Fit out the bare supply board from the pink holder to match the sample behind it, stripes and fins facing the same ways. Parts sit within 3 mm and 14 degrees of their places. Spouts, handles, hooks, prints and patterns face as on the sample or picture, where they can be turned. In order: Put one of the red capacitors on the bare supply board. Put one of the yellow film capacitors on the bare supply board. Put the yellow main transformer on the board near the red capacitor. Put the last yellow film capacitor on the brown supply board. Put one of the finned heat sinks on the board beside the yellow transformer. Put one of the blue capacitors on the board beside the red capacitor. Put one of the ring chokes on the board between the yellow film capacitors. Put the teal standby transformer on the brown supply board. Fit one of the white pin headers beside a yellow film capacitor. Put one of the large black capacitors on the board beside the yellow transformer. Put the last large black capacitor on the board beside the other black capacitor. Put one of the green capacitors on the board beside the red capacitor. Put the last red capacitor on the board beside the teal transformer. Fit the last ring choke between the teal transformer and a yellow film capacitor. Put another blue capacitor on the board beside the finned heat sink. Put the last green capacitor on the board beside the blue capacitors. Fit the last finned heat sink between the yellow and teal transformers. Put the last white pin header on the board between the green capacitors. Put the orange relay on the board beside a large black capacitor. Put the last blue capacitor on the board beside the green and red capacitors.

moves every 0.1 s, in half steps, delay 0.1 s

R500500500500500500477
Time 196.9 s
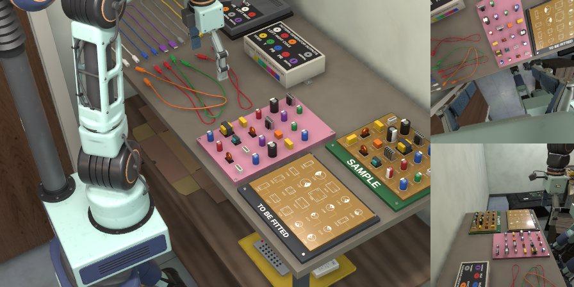C543 R480765604500600500544500410138e435672532

R505502504
R512506510500500500460
R533524524500498500461
R556550543500496500460
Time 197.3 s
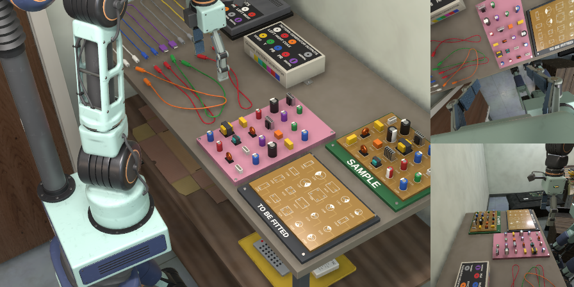C543 R482766605500600500545500411113e436672534

R579578561500494500464
R595596570500492500460
R590602566500492500470
R573602554502494499463
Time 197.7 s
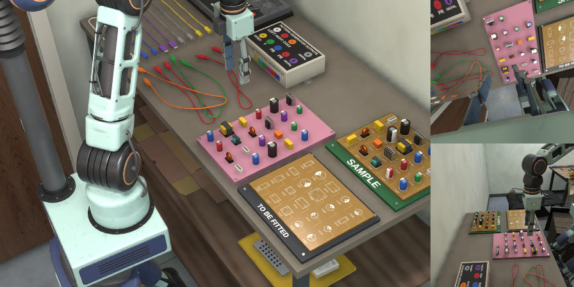C543 R499783618499600499549499413055e446680553

R548590536
R523576518
R508558507
R501544502
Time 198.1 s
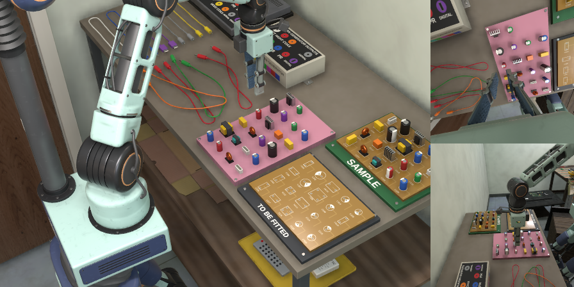C543 R508802625499600499551499414025e456691567

R500526500
R499514498
hold
hold
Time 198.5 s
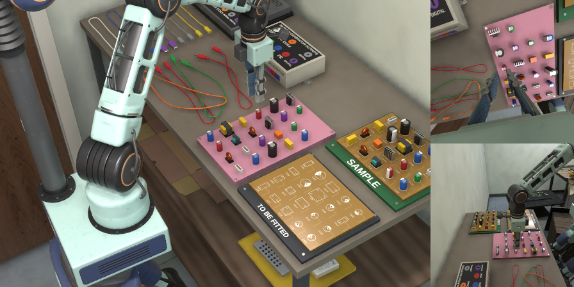C543 R508807625500600500551500414025e457693569

R500500500
R503506496
R506514495
R508524494
R505530493
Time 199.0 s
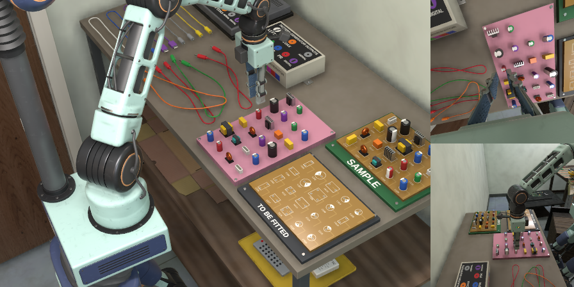C543 R509808624500600500551500414025e458693569

R504536495
R501540497
R500538500
R500534500
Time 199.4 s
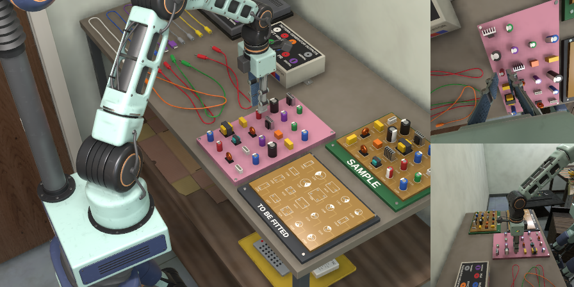C543 R510816623500600500551500414025e460696571

R500526500
R500516500
hold
hold
